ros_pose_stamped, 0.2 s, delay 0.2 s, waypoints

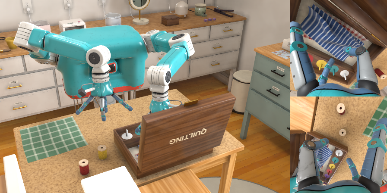R 551 -95 188, 21 -1 -98, -95 25 -20, 68, tips 0 -41 123, 97 0 108, 0 40 123, -96 0 109. L 612 108 116, 13 2 -99, 99 -10 13, 36, tips 0 25 123, 96 0 109, 0 -25 123, -94 0 110. Base. Camera 1474 -244 794, -82 27 -50, 32 95 0
right_pose: {position: {x: 0.5509, y: -0.0949, z: 0.1881}, orientation: {x: -0.608, y: 0.787, z: -0.067, w: 0.079}}
right_gripper: {position: 0.0680}
right_thumb: {thumb_x: 0.0000, thumb_y: -0.0411, thumb_z: 0.1229}
right_index: {index_x: 0.0966, index_y: 0.0000, index_z: 0.1082}
right_middle: {middle_x: 0.0000, middle_y: 0.0403, middle_z: 0.1233}
right_ring: {ring_x: -0.0960, ring_y: 0.0000, ring_z: 0.1088}
left_pose: {position: {x: 0.6119, y: 0.1077, z: 0.1155}, orientation: {x: 0.738, y: 0.671, z: 0.057, w: 0.037}}
left_gripper: {position: 0.0359}
left_thumb: {thumb_x: 0.0000, thumb_y: 0.0247, thumb_z: 0.1231}
left_index: {index_x: 0.0958, index_y: 0.0000, index_z: 0.1086}
left_middle: {middle_x: 0.0000, middle_y: -0.0246, middle_z: 0.1230}
left_ring: {ring_x: -0.0944, ring_y: 0.0000, ring_z: 0.1102}
base: {forward: 0.0000, left: 0.0000, turn_left: 0.000}

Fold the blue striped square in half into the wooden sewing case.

right_pose: {position: {x: 0.5497, y: -0.0949, z: 0.1884}, orientation: {x: -0.607, y: 0.788, z: -0.069, w: 0.078}}
right_gripper: {position: 0.0700}
right_thumb: {thumb_x: 0.0000, thumb_y: -0.0418, thumb_z: 0.1229}
right_index: {index_x: 0.0966, index_y: 0.0000, index_z: 0.1084}
right_middle: {middle_x: 0.0000, middle_y: 0.0418, middle_z: 0.1232}
right_ring: {ring_x: -0.0962, ring_y: 0.0000, ring_z: 0.1088}
left_pose: {position: {x: 0.6290, y: 0.1084, z: 0.0375}, orientation: {x: 0.712, y: 0.700, z: 0.050, w: 0.029}}
left_gripper: {position: 0.0355}
left_thumb: {thumb_x: 0.0000, thumb_y: 0.0248, thumb_z: 0.1231}
left_index: {index_x: 0.0960, index_y: 0.0000, index_z: 0.1083}
left_middle: {middle_x: 0.0000, middle_y: -0.0243, middle_z: 0.1230}
left_ring: {ring_x: -0.0968, ring_y: 0.0000, ring_z: 0.1078}
base: {forward: -0.0006, left: 0.0000, turn_left: 0.000}
